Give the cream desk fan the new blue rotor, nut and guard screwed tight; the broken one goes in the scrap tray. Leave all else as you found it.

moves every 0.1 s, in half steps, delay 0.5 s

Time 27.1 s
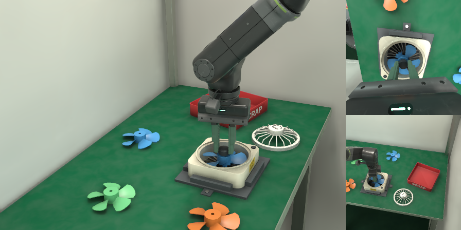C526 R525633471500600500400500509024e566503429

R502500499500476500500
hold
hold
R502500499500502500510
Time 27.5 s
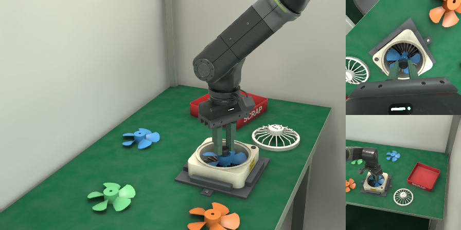C526 R525633471500600500426500433024e566503429

hold
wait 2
R502500499501508502500
R502498499501546502500
R500498500500588500500
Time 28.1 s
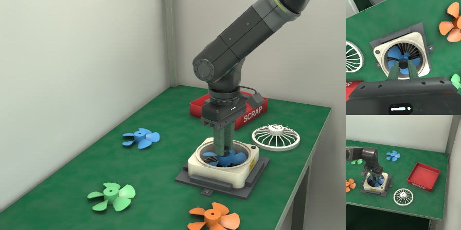C526 R525633471500600500433500426024e566503429

R500498500500608500500
R502498499500610500500
R502498499500610500500
R502500499500612500500
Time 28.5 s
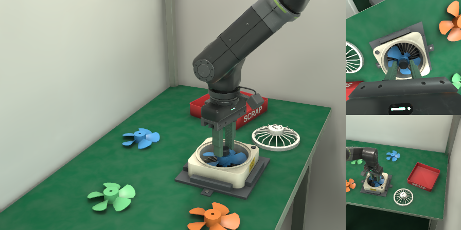C526 R525633471499600500428500431034e566503429

R502500499500612500500
R502498499500612500500
R502498499500612500500
R502498499498612501500
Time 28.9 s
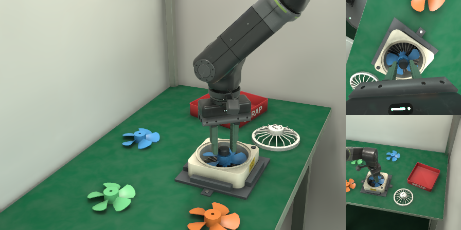C526 R525633471500600500401500513034e566503429

R502498499498612501500
R500498500500612500500
R499500498500610500500
R501500497500610500500
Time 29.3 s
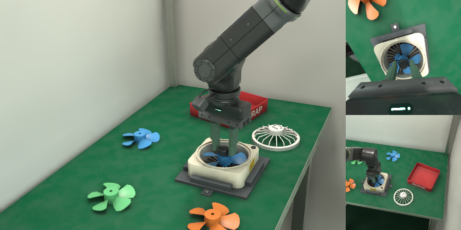C526 R525633471500600500435500576034e566503429

R502498499500612500500
R502498499500612500500
R502498499500612500500
R502500499500612500500
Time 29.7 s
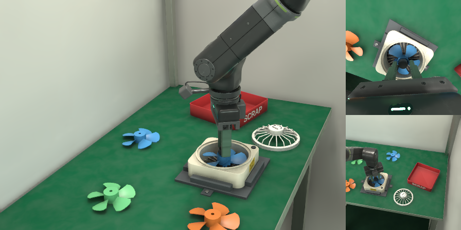C526 R525633471500600500523500597034e566503429

R502500499500612500500
R502498499501612502500
R502498499501610502500
R502498499498610501500
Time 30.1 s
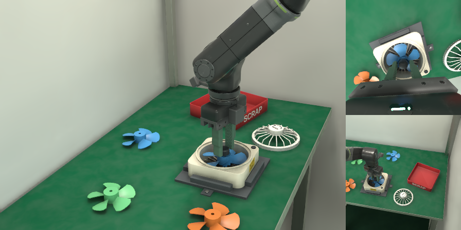C526 R525633471500600500582500557034e566503429

R502500499498612501500
R502500499500612500500
R501498497500612500500
R499498498500612500500
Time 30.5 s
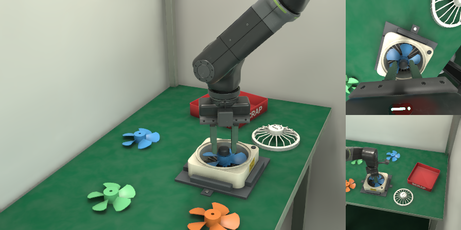C526 R525633471500600501597500476034e566503429

R500498500500612500500
R502498499500604500500
R502498499500564500500
R502500499500522500500
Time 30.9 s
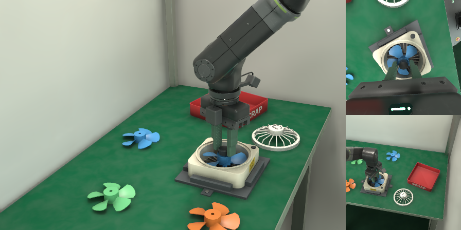C526 R525633471500600500548500412034e566503429

R502500499
R502498499501500502466
R502498499
hold
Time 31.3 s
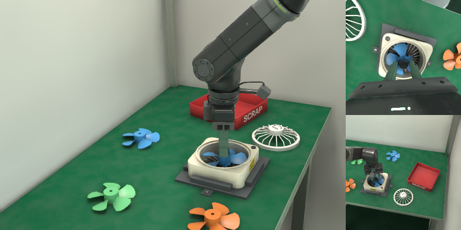C526 R525633471500600500472500404034e566503429

hold
hold
hold
R502500499500454500500
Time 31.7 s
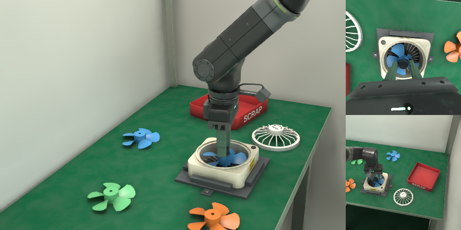C526 R525633471499600500469500405034e566503429

R502500499502406499500
R502500499502390499500
R502500499500390500500
R502500499502388499500
R502500499502388499500
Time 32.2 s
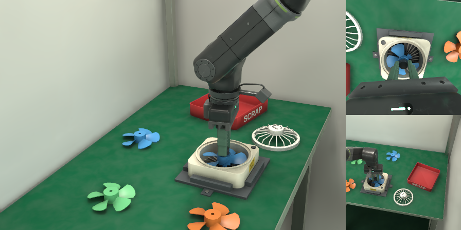C526 R525633471499600500482500402023e566503429

R502500499500388500500
R502500499500388500500
R502500499500388500500
R502500499500388500500
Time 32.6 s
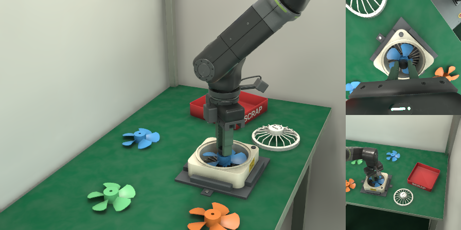C526 R525633471500600500560500420023e566503429

R502500499500390500500
R502500499500390500500
R502500499501388502500
R502500499501388502500
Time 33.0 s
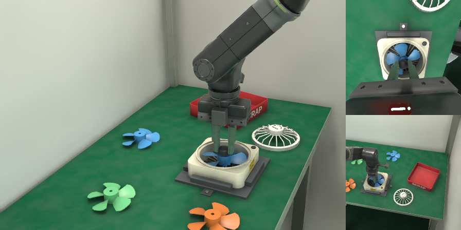C526 R525633471500600500598500481023e566503429

R502500499500388500500
R502500499500388500500
R502500499500388500500
R502500499500388500500
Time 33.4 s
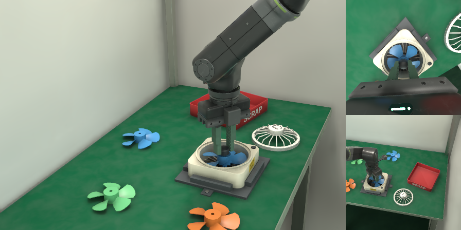C526 R525633471500600500580500560023e566503429

R502500499501388502500
R502500499501390502500
R502500499502390499500
R502500499503388501500
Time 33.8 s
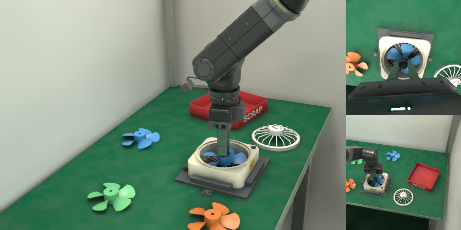C526 R525633471500600500498500600023e566503429

R502500499501388502500
R502500499500388500500
R502500499501388502500
R502500499501388502500
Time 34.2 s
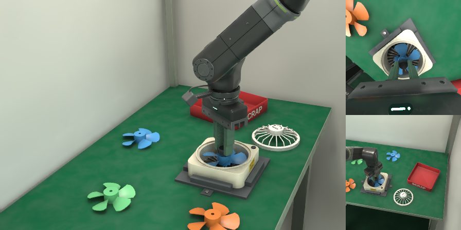C526 R525633471500600500432500573023e566503429

R502500499500388500500
R502500499500396500510
R502500499500436500500
R502502499501478502500
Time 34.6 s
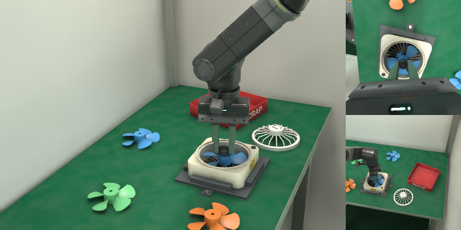C526 R525633471500600500400500498023e566503429

hold
R502498499500500500500
hold
hold
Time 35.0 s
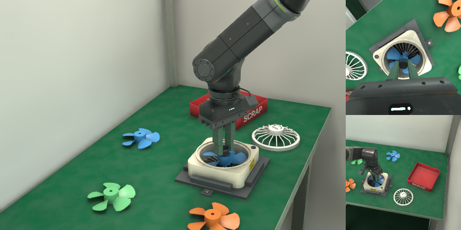C526 R525633471500600500432500427033e566503429

R500498500500546500500
R500498500500594500500
R502498499500610500500
R502498499501610502500
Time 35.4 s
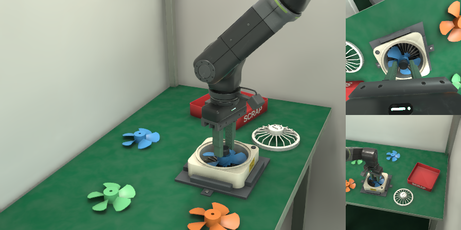C526 R525633471500600500433500426033e566503429

R502498499501612502500
R502500499498612501500
R502500499498612501500
R502500499500612500500
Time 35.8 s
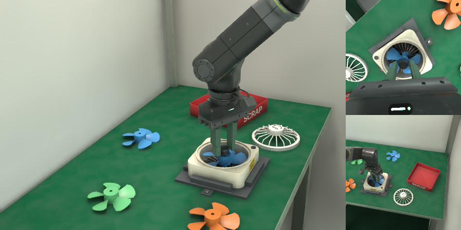C526 R525633471500600500404500472033e565503429

R501498497500612500500
R501498497500612500500
R502498499500610500500
R502498499500610500500
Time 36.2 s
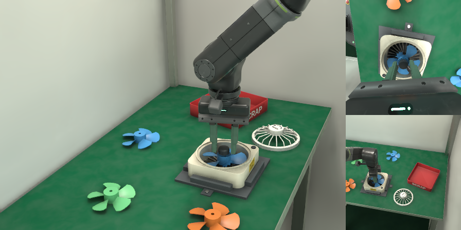C526 R525633472499600500415500552033e566503429

R502500499498612501500
R500500500498612501500
R500498500500612500500
R502498499500612500500
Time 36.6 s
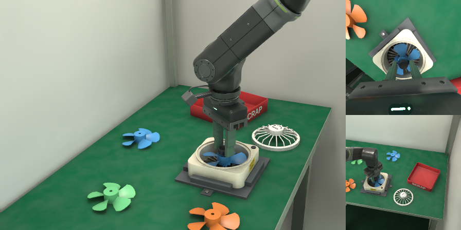C526 R525633471500600500472500596033e566503429

R502498499500612500500
R502500499500612500500
R502500499500610500500
R502498499500610500500
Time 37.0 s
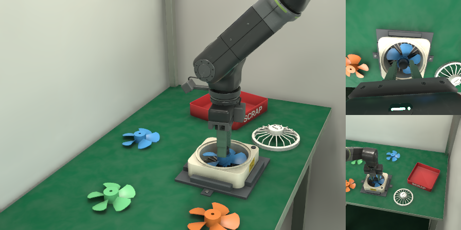C526 R525633471500600500552500585033e566503429

R502498499500612500500
R502498499501612502500
R502498499501612502500
R502498499498612501500
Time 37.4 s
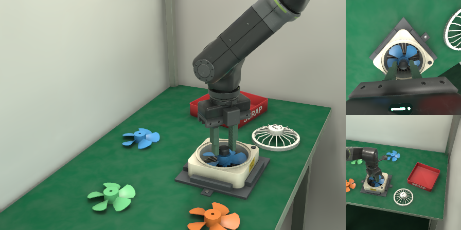C526 R525633471500600500598500518033e565503429

R502500499498612501500
R502500499500612500500
R501498497500610500500
R499498498500604500500
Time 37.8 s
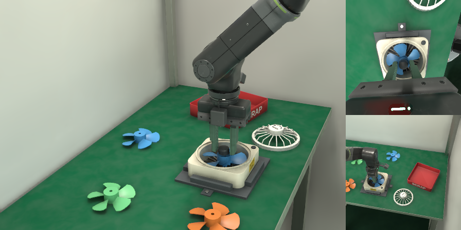C526 R525633471500600501572500431033e566503429

R500498500500566500500
R502500499
hold
R502498499500500500467
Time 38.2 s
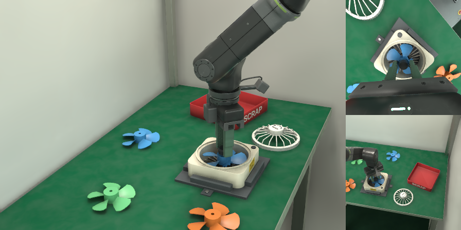C526 R525633471500600500497500400033e566503429

R502498499
hold
hold
hold
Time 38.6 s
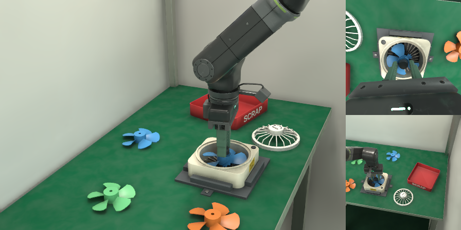C526 R525633471500600500469500405033e566503429

hold
hold
hold
R502498499501454502500
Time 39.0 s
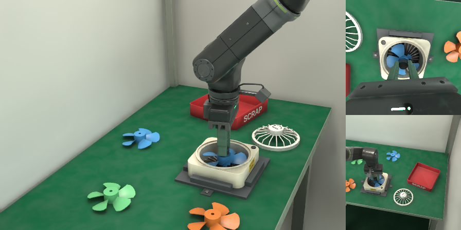C526 R525633471500600500468500405023e566503429

R502498499501406502500
R502498499502390499500
R502498499502388499500
R502498499500388500500
R502498499500388500500
R500498500501388502500
R502498499501388502500
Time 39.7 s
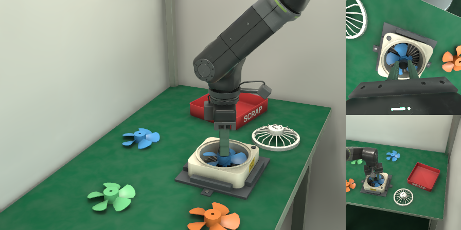C526 R525633471500600500512500401023e566503429

R502498499501390502500
R502498499500390500500
R502498499500388500500
R502498499500388500500
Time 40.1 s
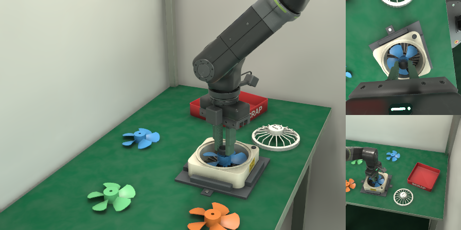C526 R525633471500600500588500452023e566503429

R502498499500388500500
R502498499500388500500
R502498499500388500500
R502498499501388502500
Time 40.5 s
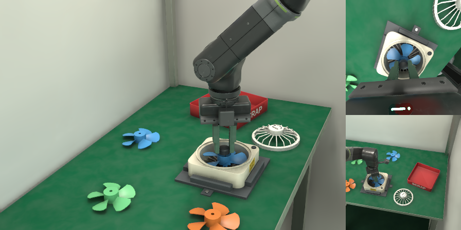C526 R525633471500600500597500522023e566503429

R502498499500388500500
R502498499500390500500
R502498499500390500500
R502498499500388500500
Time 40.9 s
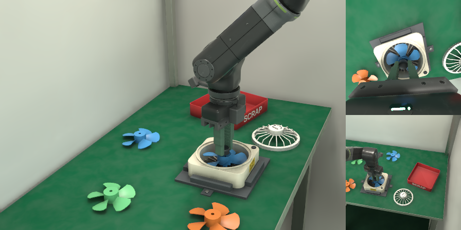C526 R525633471500600500548500588023e566503429

R502498499500388500500
R502498499500388500500
R502498499500388500500
R502498499500388500500
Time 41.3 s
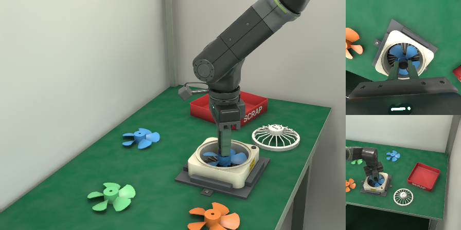C526 R525633471500600500468500595023e566503429

R502498499500388500500
R500498500500388500500
R500498500500388500500
R502498499501396502510
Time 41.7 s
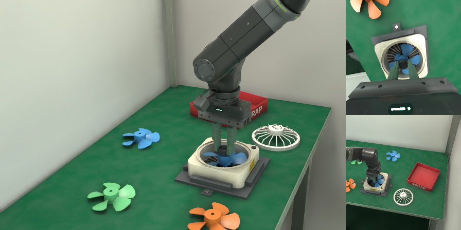C526 R525633471500600500408500539023e566503429

R502498499501436502500
R502498499500478500500
hold
R502500499500500500500
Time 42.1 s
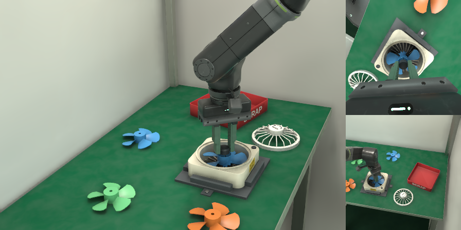C526 R525633471500600500415500448023e566503429

hold
hold
hold
R502498499500546500500
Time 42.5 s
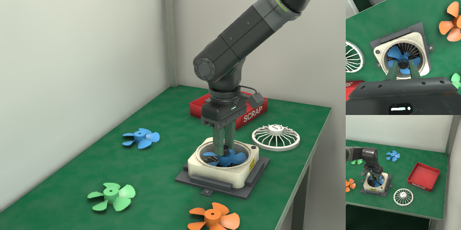C526 R525633471500600500433500426033e566503429

R502498499500594500500
R502498499500610500500
R502498499500610500500
R500498500500612500500
R499498498500612500500
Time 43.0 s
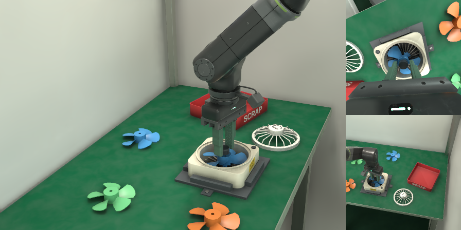C526 R525633471500600500430500429033e566503429

R501500497500612500500
R502500499500612500500
R502498499500612500500
R502498499500612500500
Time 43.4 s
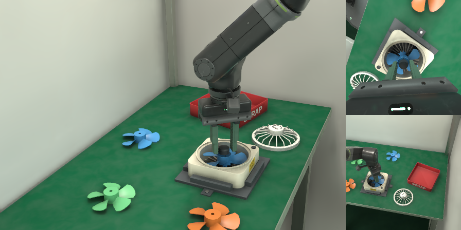C526 R525633472500600500401500513033e566503429

R502498499500612500500
R502498499500610500500
R502498499500610500500
R502498499500612500500
